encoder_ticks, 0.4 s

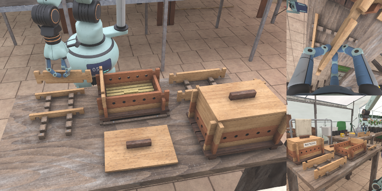R joints 37 8 123 8 43 -15, 295 -226 210, 0 0 -100, 89 -46 0, 14, tips 0 -18 146, 11 8 144, -11 9 144. Torso joints 272. Base. Camera 1187 -293 775, -68 35 -64, 46 89 -1
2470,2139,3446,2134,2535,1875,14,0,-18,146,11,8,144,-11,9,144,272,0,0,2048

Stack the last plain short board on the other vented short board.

2322,2098,3476,2116,2539,2227,0,0,-12,143,9,5,143,-10,5,143,272,0,0,2048
